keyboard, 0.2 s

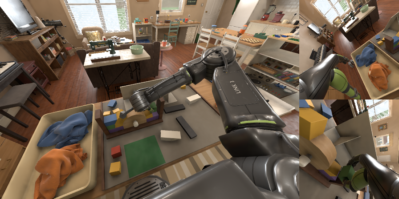R 7 449 386, 47 87 16, -34 1 94, 40, tips 15 23 124, 24 78 125, 6 77 125, -10 42 56, -22 42 51. L -483 189 36, 0 100 0, 34 0 -94, 96, tips 15 12 123, 23 -106 124, 6 -106 125, -10 -40 66, -21 -39 60. Base. Head -20 45. Camera 1385, 0 71 71, 100 0 0

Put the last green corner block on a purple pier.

R> d2 f3 w6 x15
